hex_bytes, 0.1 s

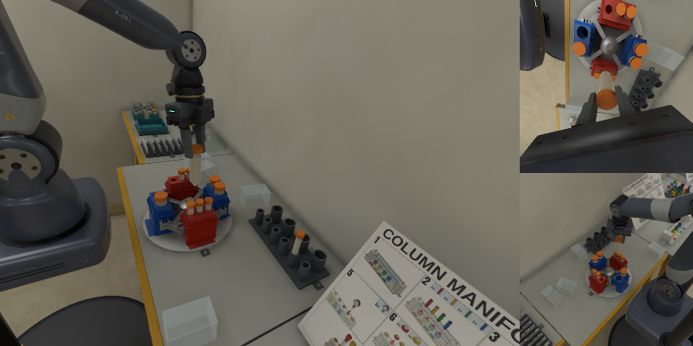R -120 287 567, 12 99 -7, 49 0 87, 33. Base. Camera 1363, 7 50 86, 99 -15 0

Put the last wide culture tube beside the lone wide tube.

91A7B37D3800800800C00800800800
